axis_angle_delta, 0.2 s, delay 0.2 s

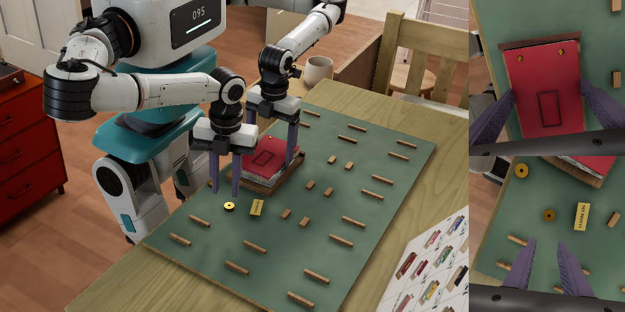R 370 -217 106, 0 0 -100, 95 31 0, 34. L 355 17 68, 0 0 -100, 100 -1 0, 104. Base. Camera 863 -970 844, -43 69 -58, 84 54 1

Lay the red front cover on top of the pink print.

right position: 0.0 0.0 0.0
left position: 0.0 0.0 -0.1; gripper: 11.7
base: 0.0 0.0 0.0
